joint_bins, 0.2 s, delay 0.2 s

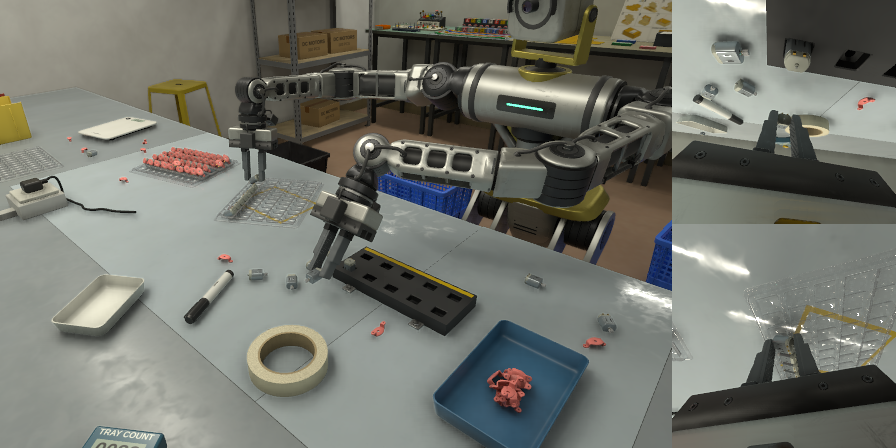R joints 32 84 -26 84 -90 87 146, 402 -538 40, 15 8 -99, -50 86 0, 27. L joints 83 -9 -84 58 43 -77 66, 607 -98 59, 64 0 -77, 5 100 4, 18. Torso joints 241. Base. Camera 1046 352 486, -64 -60 -48, -68 73 -2

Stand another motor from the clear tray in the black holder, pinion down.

150 110 119 143 115 137 129 1 141 133 111 149 139 126 65 1 127 128 128 128
